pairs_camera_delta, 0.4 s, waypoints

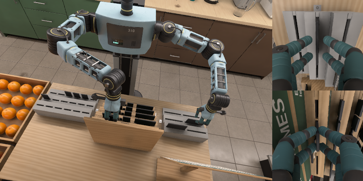R -110 124 711, -12 75 65, 11 -65 76, 0, tips 19 -8 130, 19 8 131, -19 8 131, -19 -8 131. L 383 173 915, -9 57 82, -14 80 -58, 18, tips 19 17 131, 19 -17 131, -19 -17 131, -19 18 131. Base. Camera 1754, 9 -57 -82

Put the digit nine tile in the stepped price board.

R: position x=-1 y=+8 z=+4 rotation rx=-2.6 ry=-0.3 rz=-0.1 grip=-1 thumb thumb_x=+0 thumb_y=+12 thumb_z=-6 index index_x=+0 index_y=-18 index_z=-10 middle middle_x=+0 middle_y=-20 middle_z=-11 ring ring_x=+0 ring_y=+20 ring_z=-11 | L: position x=+0 y=+0 z=+0 grip=+1 thumb thumb_x=+0 thumb_y=+1 thumb_z=+0 index index_x=+0 index_y=+0 index_z=+0 middle middle_x=+0 middle_y=+0 middle_z=+0 ring ring_x=+0 ring_y=+1 ring_z=+0 | base forward=+1 left=+0 turn_left=+0.0
